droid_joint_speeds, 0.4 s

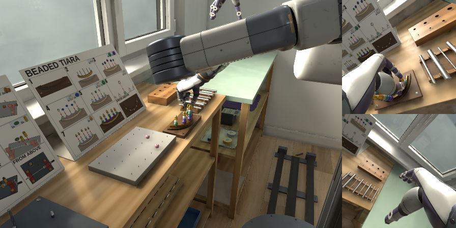R joints 118 77 -92 134 -99 84 -123, 431 -281 356, 0 0 -100, 100 0 0, 96, tips 15 -12 123, 21 106 124, 4 106 125, -13 107 122, -28 104 102. L joints 72 22 -103 114 30 -85 111, 473 1 67, 1 -11 -99, -99 -14 0, 2, tips 15 -34 125, 16 -58 126, 7 -44 68, -10 -41 61, -21 -40 55. Torso joints 706. Base. Camera 116 850 475, 41 -80 -44, -89 -45 -1

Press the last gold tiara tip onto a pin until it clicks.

[0.00, 0.00, 0.00, 0.00, 0.00, 0.00, 0.00, 0.00, 0.000, 0.000, 0.000, 0.000, 0.000, 0.000, 0.000, 0.000, 0.000, 0.000, 0.000, 0.000, 0.000, 0.000, 0.000, 0.00, 0.00, 0.00, 0.00, 0.00, 0.00, 0.00, 0.88, 0.000, 0.016, 0.001, -0.003, -0.016, 0.001, 0.000, 0.000, 0.005, 0.000, 0.002, 0.005, -0.001, 0.001, 0.007, 0.000, 0.000, 0.000, 0.000]
